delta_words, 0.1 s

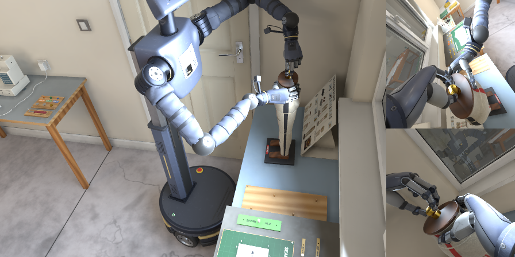R 292 996 1304, 48 20 86, 87 0 -49, 85, tips 15 -5 125, 21 95 126, 4 96 126, -12 100 121, -28 106 101. L 299 936 1326, 0 100 1, 7 -1 100, 22, tips 16 -29 124, 24 -66 125, 6 -66 125, -10 -43 56, -22 -41 51. Base. Camera 1477, -10 68 73, 99 15 0

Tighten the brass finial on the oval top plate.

R left 1 near 1 tipaway 0 close 15t501532500i500483501m499491500r501493501l500498501 L near 1 cw 26 close 15t500492498i499505499m500504499r500500500l501500501
